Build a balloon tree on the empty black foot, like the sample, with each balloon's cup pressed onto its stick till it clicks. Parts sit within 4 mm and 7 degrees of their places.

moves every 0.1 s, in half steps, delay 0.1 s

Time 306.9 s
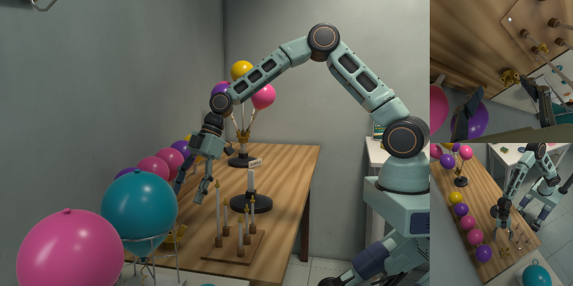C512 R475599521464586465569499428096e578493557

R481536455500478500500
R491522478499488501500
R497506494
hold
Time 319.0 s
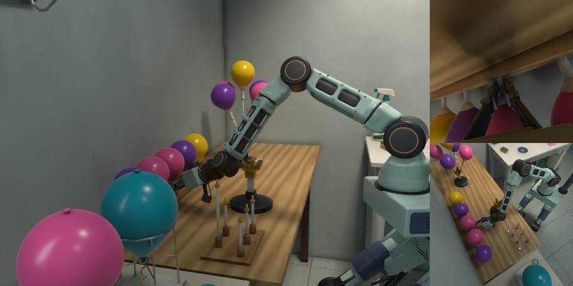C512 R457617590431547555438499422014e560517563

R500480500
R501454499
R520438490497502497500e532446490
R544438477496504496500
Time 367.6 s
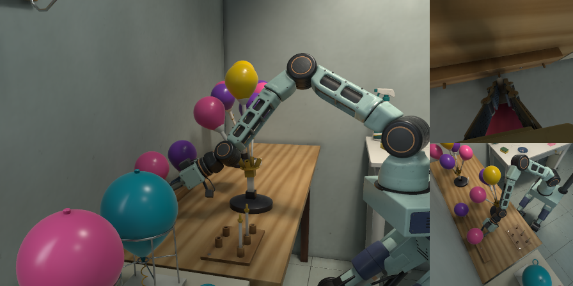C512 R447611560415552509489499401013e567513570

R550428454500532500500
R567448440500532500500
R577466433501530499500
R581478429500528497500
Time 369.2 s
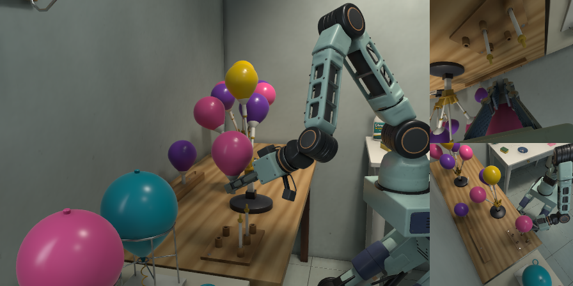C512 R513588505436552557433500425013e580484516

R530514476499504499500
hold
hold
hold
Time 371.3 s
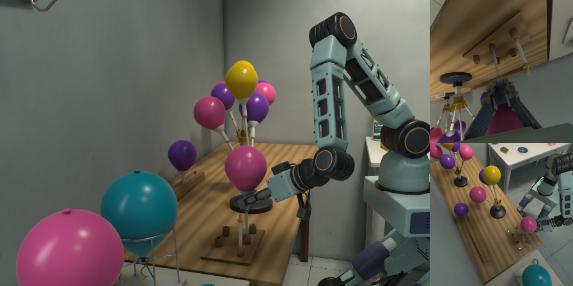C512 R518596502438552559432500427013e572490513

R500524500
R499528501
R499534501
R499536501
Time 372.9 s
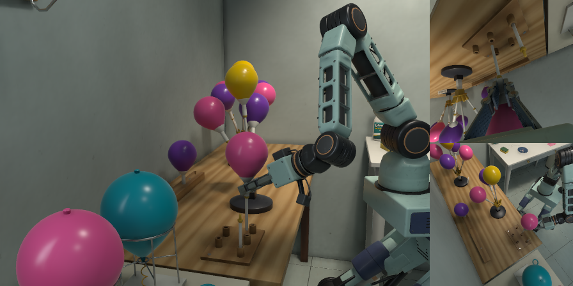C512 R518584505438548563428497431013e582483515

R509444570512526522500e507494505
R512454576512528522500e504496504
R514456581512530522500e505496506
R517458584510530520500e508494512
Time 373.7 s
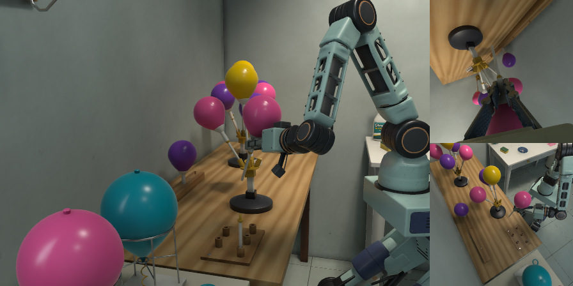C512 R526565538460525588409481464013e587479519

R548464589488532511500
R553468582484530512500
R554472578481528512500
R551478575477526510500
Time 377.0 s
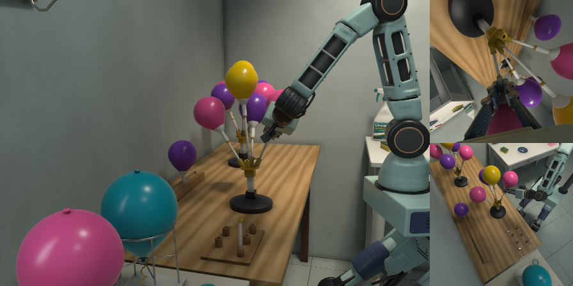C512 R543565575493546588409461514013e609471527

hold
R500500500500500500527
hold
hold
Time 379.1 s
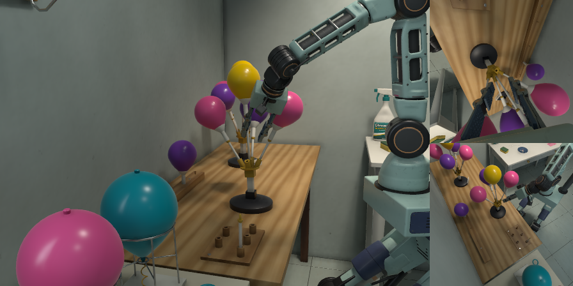C512 R525562560476580555404472499040e621469524

R423554543483482491500
R420560546491484490500
R421560544498484491500e408536556
R424562542506486492500
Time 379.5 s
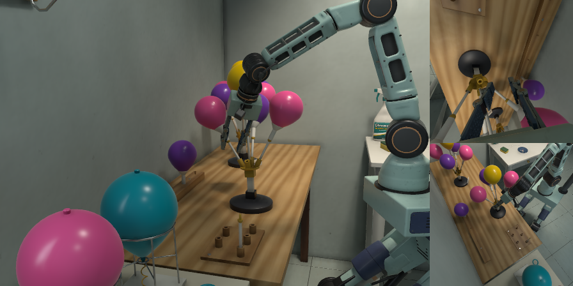C512 R508573569477588541403479490040e603473534

R427564542513488494500
R427566544520490495500
R431564549526490498500
R435564556531490499500
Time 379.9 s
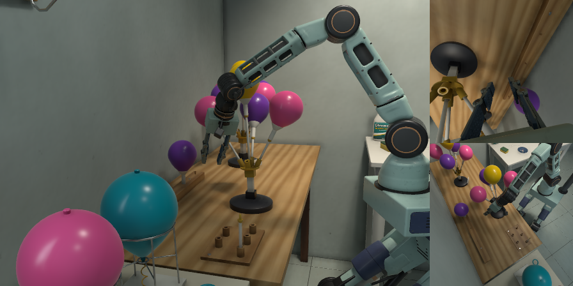C512 R492587579479586546403487480040e584483542

R440560559535492500500
R447556564538492503500
R453552564538492506500
R457548566538492506500
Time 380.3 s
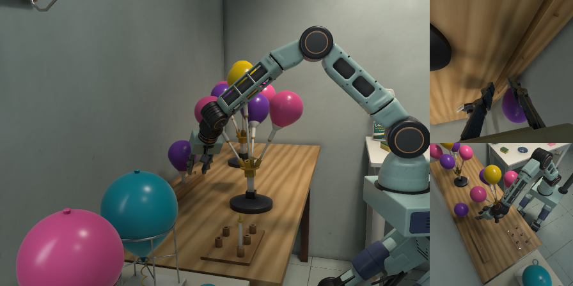C512 R478601593475571566405494470040e563500540

R463542563535490506500
R469536558532490506500
R475530550528492507500
R483520532518496505500
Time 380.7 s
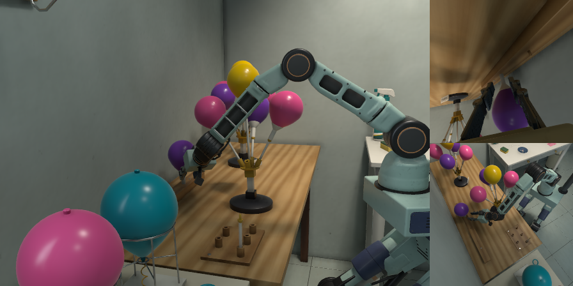C512 R471610607469553579407499464040e553513537

R494506511508498503500
hold
hold
R498508518503500500500
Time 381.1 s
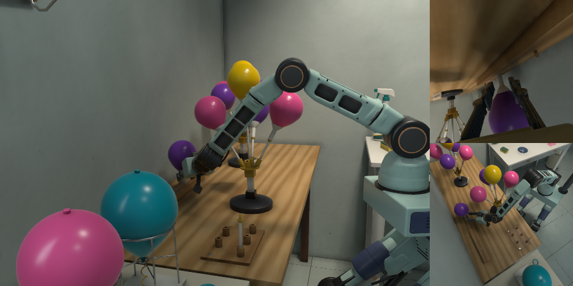C512 R469612609467547582407500462040e552515537

R491516535
R490522539
R488518532
R489514526
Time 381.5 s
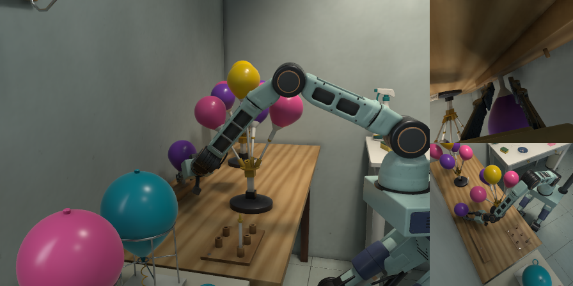C512 R468614615467546582407500462040e550519539

R490512522
R495508512
hold
hold
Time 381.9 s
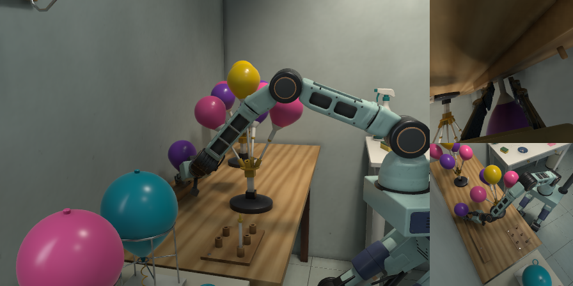C512 R466617620467547582407500462040e549523542

hold
R500498500500500500460
hold
R500500500
hold
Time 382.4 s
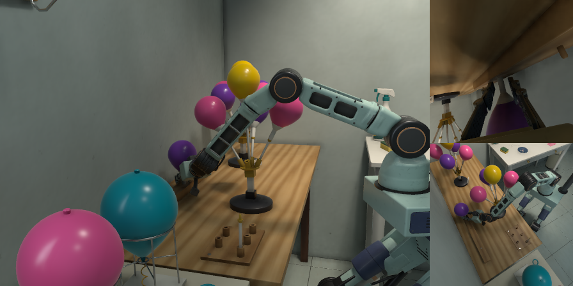C512 R466617620467546582407500462028e549523542

hold
hold
hold
hold
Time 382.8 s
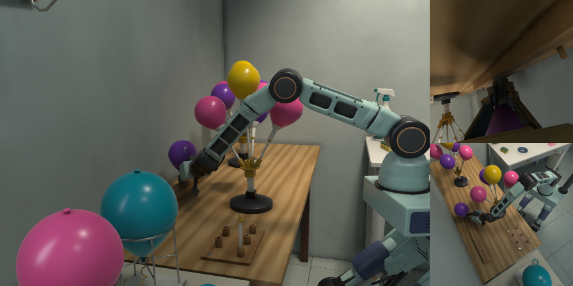C512 R466617620467546582407500462013e549523542

R500496500
R501472499
R503448492500498500500
R512442462499496499500
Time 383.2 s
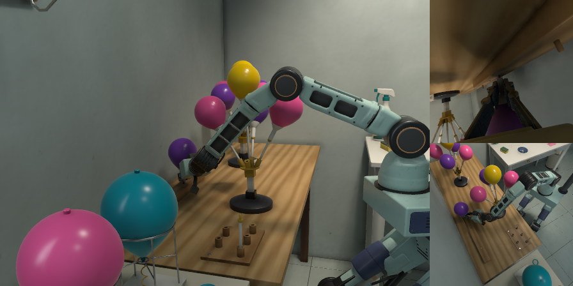C512 R466611619466546582408500462013e551519541

R520454430497496497500
R527470408499496499500
R530486402497494500500
R533496397496494498500
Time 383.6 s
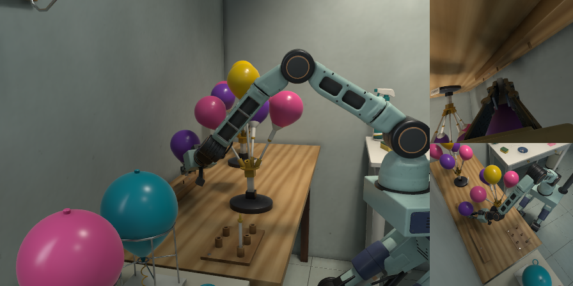C512 R472604601463548579410500457013e557506533

R533500397496494496500
R534502394496492496500
R534502394496492498500
R533500400496492498500
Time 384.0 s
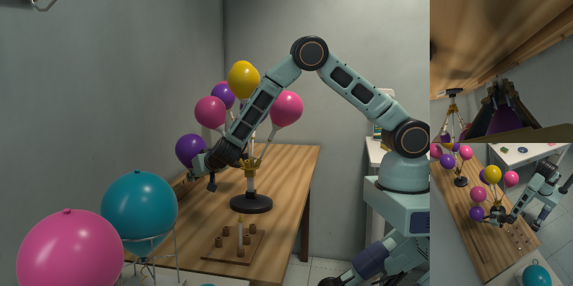C512 R479604579459551576412500452013e562499524

R533496397497492497500
R535492398497492497500
R535490398497490497500
R536488400497490497500
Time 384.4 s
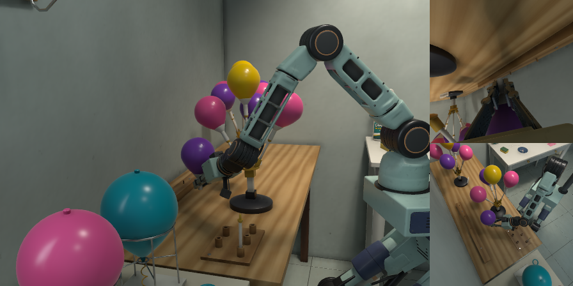C512 R486602557454553571416501446013e569493517

R536488400499490499500
R536484400499490499500
R536482400499488499500
R538480401500488500500
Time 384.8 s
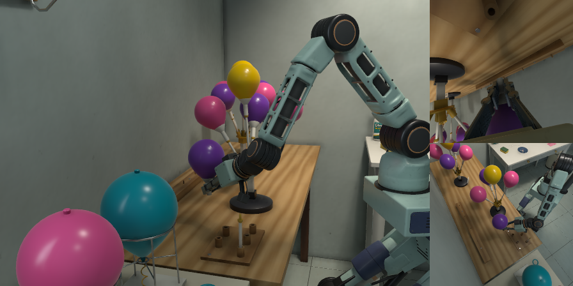C512 R494599535449555566421500439013e576488510

R536478403500488500500
R536476403501488501500
R539476403501488501500
R537478404503486503500
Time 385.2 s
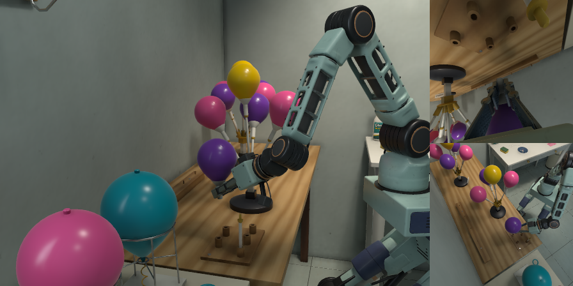C512 R502593513442553562427500431013e583485504

R536480406504486504500
R536482403504486504500
R534486410504486504500
R528496424504488504500
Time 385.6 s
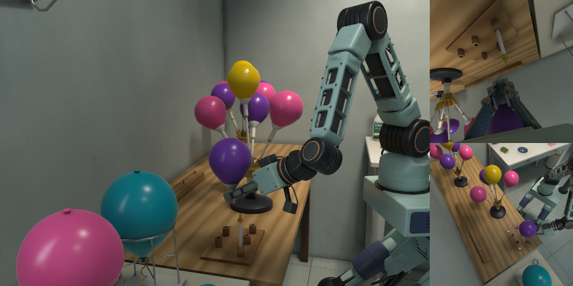C512 R510589493434550556435500424013e587484497

R521504440503490503500
R512506468501494501500
R505502490
hold
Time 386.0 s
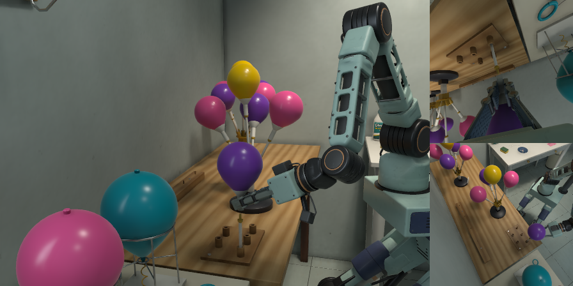C512 R513590485430547554439500421013e587486493

hold
hold
R499504501
R497508503
R496510504
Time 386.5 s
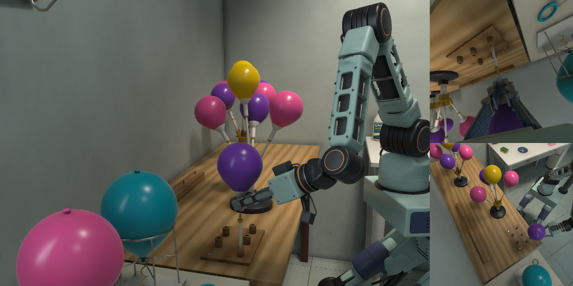C512 R513591485430548554439500421013e587486493

R497512503
R499512501
R500510500
R500510500
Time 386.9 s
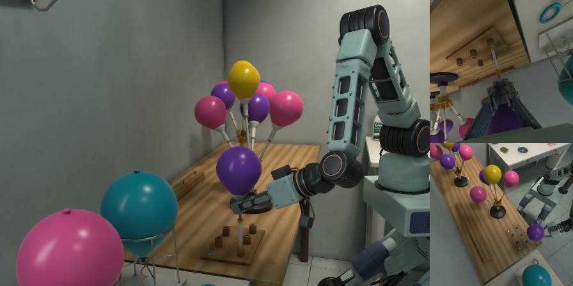C512 R512593485430548554439500421013e585487492

R500510500
R500510500
R500512500
R500512500
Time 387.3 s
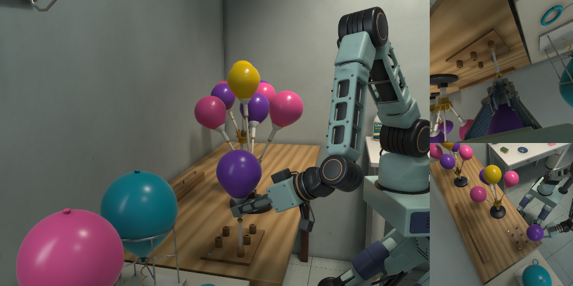C512 R512595485430548554439500421013e584488491

R500510500
R501510499
R501514499
R500520500
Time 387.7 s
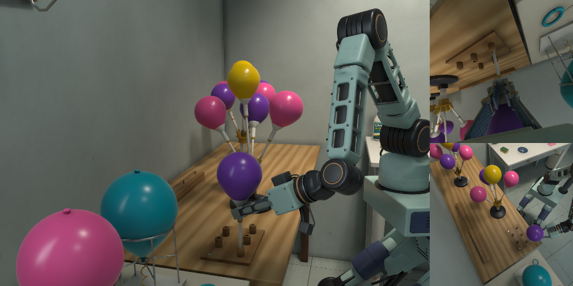C512 R513596485430547554439500421013e583490490

R500524500
R500528500
R500532500
R500536500
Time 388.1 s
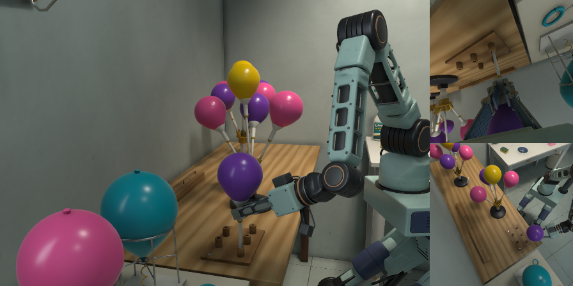C512 R513597485429545554439499421013e582490489

hold
R497504500499500499500
R497504500499500496500
hold
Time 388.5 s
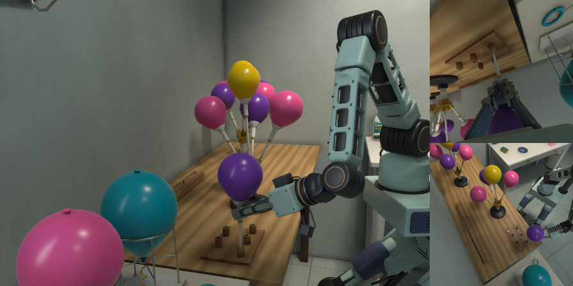C512 R512597485430546555439500421013e583490489

hold
hold
hold
R501478501499498499500
R501450504499500499500
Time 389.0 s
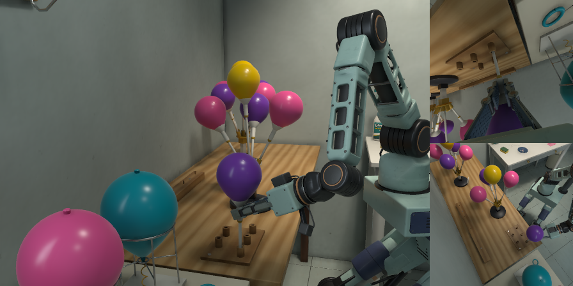C512 R512595485430547554439500421013e584489490

R503430524506508500500
R503432548513514502500
R503444575518518502500
R505458592520520504500
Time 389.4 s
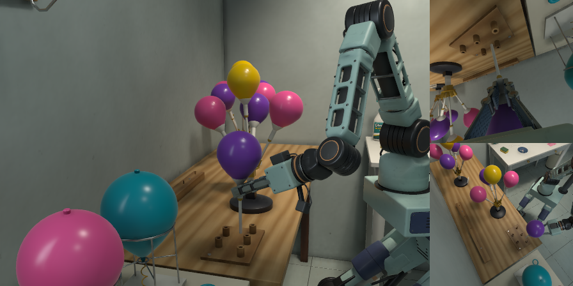C512 R513582492434543561434504425013e589484495

R505468598521520502500
R505468601520522501500
R505466601517522501500
R505464598517522498500
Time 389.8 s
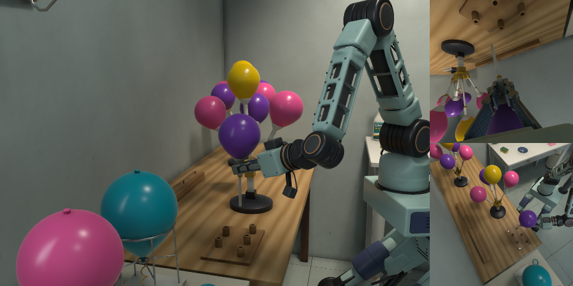C512 R514574516445532577422514439013e590481500

R504458596516522497500
R502454595513522496500
R502452592510522496500
R503452589510522496500
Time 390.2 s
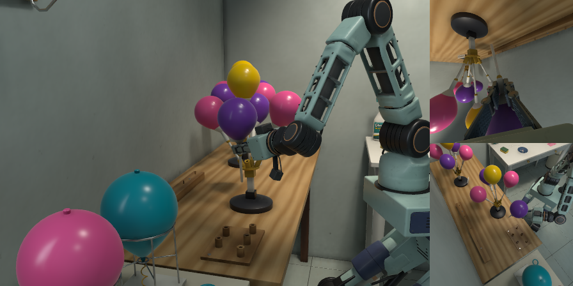C512 R515565535458526587415521452013e591480505

R503456589509522495500
R503464587507520493500
R505482574506518495500
R509502554506514497500
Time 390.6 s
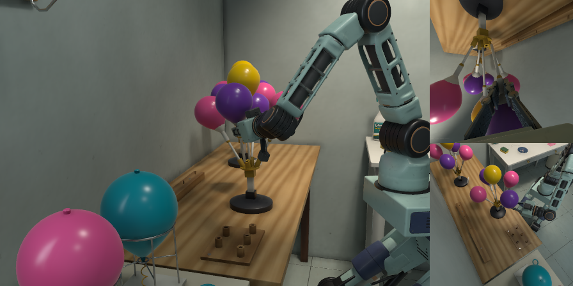C512 R516557556475522594409528469013e591478511

R506508530504508499500
hold
hold
hold
R500502500
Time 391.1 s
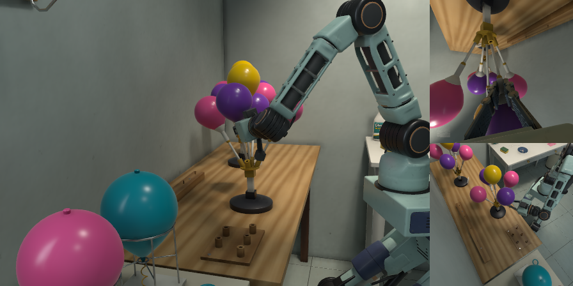C512 R517558560478520595408529473013e589479512

R501504501501500501500
R504508502503498503500
R504508502503498503500
R503508503
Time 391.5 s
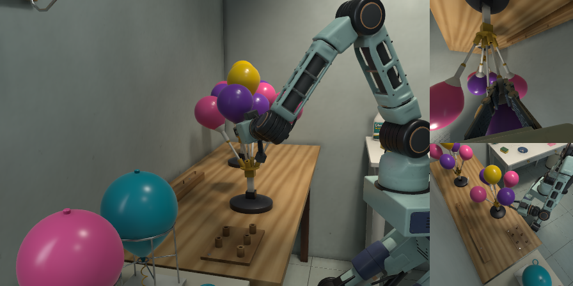C512 R517559560477519596408528473013e589479511

R501510504
R501510504
R503510503
R503510503
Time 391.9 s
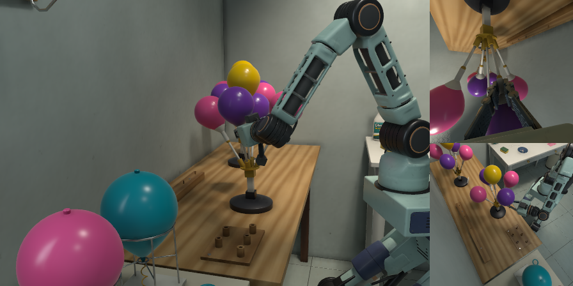C512 R518561561477519596408528473013e588480511

R501508504
R501508504
R503510503
R501510501
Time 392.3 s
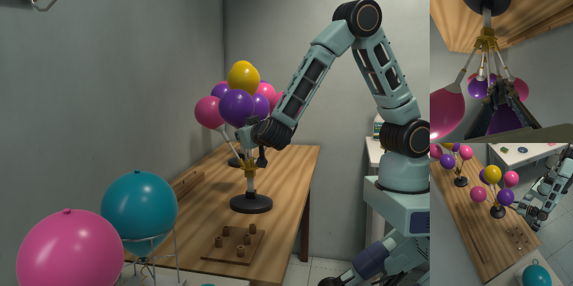C512 R518563561477519596408528473013e586481511

R500510503
R501510504
R501510504
R503508503
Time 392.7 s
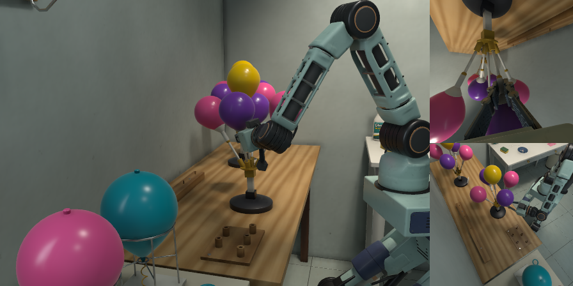C512 R519565562477519596408528473013e585482511

hold
hold
hold
hold
R502502496501500501500
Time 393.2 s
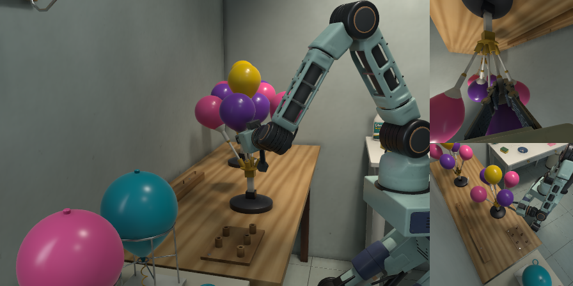C512 R519565562477519596408528473013e585482511

R503502492506500503500
R502504490507500502500
R503504492507500502500
R505502490506500503500
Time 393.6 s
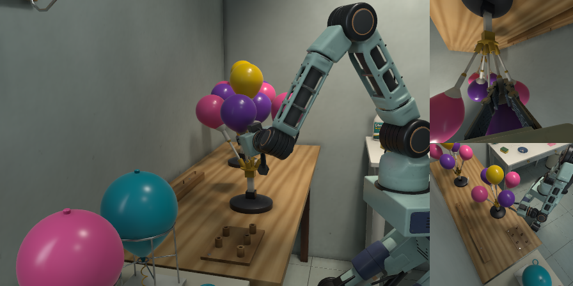C512 R519566561477514596407527474013e583483509

R505502490506500503500
R503504492506500503500
R503504492506500503500
hold
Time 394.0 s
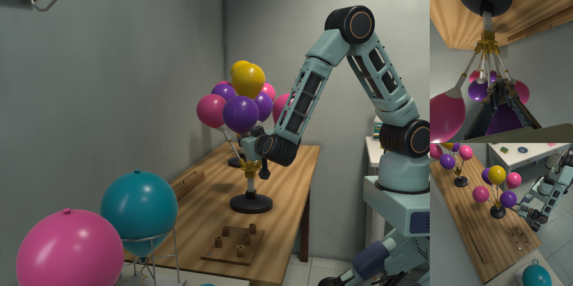C512 R520567559477509597407526475013e581485507

hold
hold
hold
hold
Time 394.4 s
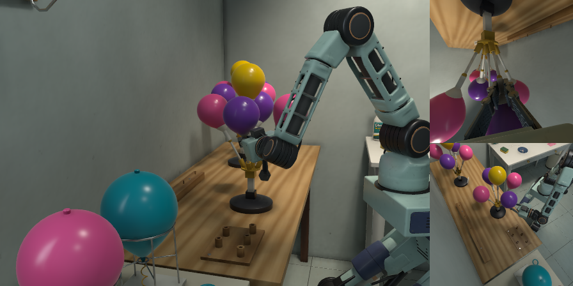C512 R520567558477509597407526475013e580485506

R499500499500500500527
hold
hold
hold
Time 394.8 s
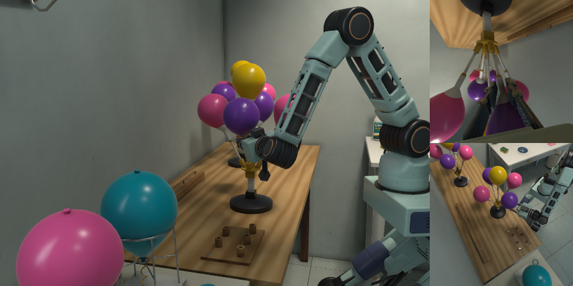C512 R520567558477509597407526475037e580485506

hold
hold
R503500489
R510498467
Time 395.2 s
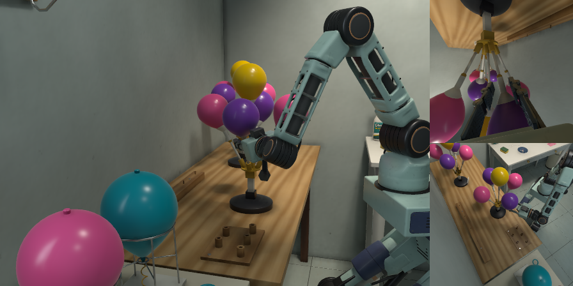C512 R521567558477509597407526475040e580485506

R517498441
R523504428500498500500
R527526435500494500500
R531554453500492500500
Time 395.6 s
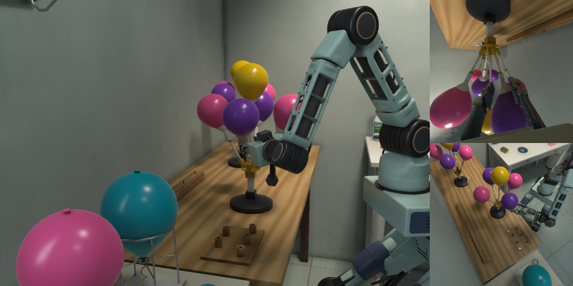C512 R524568545475509596407526473040e582486502

R528566469501494499500
R527560476500496500500
R519540483500496500500
R509516492
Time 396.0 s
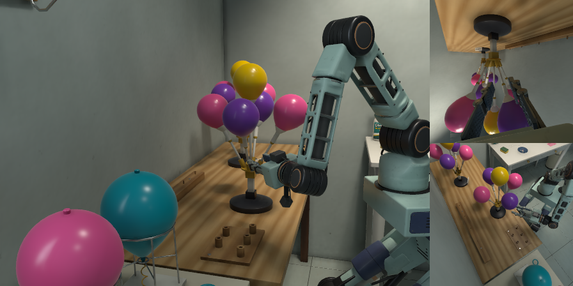C512 R530580538470509595409526469040e577492495

hold
R500500500
hold
hold
